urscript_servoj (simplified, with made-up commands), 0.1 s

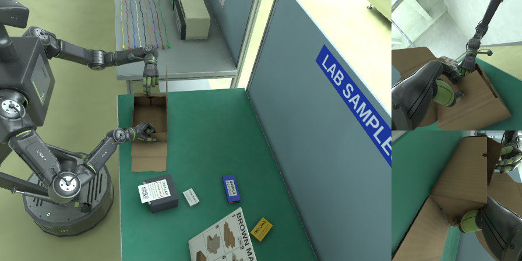R joints 52 46 -77 108 17 -33 -10, 541 -100 26, 77 -9 -63, 16 99 5, 0, tips 9 39 123, 24 50 126, 7 51 124, -10 43 56, -22 42 51. L joints 44 24 -18 69 106 -90 -72, 515 118 122, -3 -62 -79, 3 79 -62, 22, tips 16 -31 123, 24 -69 125, 7 -68 125, -9 -40 64, -21 -39 59. Torso joints 379. Base. Camera 531 -945 1117, 15 62 -77, 99 -12 10
right: servoj([0.9135, 0.7978, -1.3469, 1.8921, 0.3015, -0.5702, -0.1777])
right: rq_move(255)
right: set_thumb([0.009, 0.039, 0.123])
right: set_index([0.024, 0.050, 0.126])
right: set_middle([0.007, 0.051, 0.124])
right: set_ring([-0.010, 0.043, 0.056])
right: set_little([-0.022, 0.042, 0.051])
left: servoj([0.7642, 0.4239, -0.3112, 1.2118, 1.8460, -1.5763, -1.2500])
left: rq_move(196)
left: set_thumb([0.016, -0.031, 0.123])
left: set_index([0.024, -0.069, 0.125])
left: set_middle([0.007, -0.068, 0.125])
left: set_ring([-0.009, -0.040, 0.064])
left: set_little([-0.021, -0.039, 0.059])
set_torso([0.379])
set_base([0.000, 0.000, 0.0000])

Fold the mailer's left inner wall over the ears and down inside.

right: servoj([0.8912, 0.7894, -1.3501, 1.8733, 0.2725, -0.5632, -0.1774])
right: set_thumb([0.021, 0.082, 0.098])
right: set_index([0.017, 0.027, 0.114])
right: set_middle([0.004, 0.034, 0.113])
right: set_little([-0.021, 0.042, 0.050])
left: servoj([0.7710, 0.4311, -0.3199, 1.2164, 1.8322, -1.5785, -1.2471])
left: rq_move(157)
left: set_thumb([0.015, -0.019, 0.124])
left: set_index([0.024, -0.073, 0.126])
left: set_middle([0.007, -0.071, 0.126])
left: set_ring([-0.009, -0.040, 0.065])
